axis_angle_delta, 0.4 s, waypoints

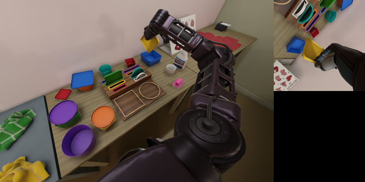R 557 -498 348, 38 -86 -35, 66 51 -54, 0, tips 11 31 104, 20 40 105, 6 45 105, -9 36 47, -18 35 43. Base. Head -36 53. Camera 111 -47 628, 48 -35 -80, -59 -81 0

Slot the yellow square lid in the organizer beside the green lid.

position: 0.1 2.1 1.2; rotation: -0.36 0.40 0.85 27.7; thumb: 0.4 1.6 -0.6; index: -0.1 -0.4 -0.2; middle: -0.1 -0.6 -0.3; ring: 0.0 -0.1 0.0; little: 0.0 0.0 0.0
base: 0.0 0.0 0.0
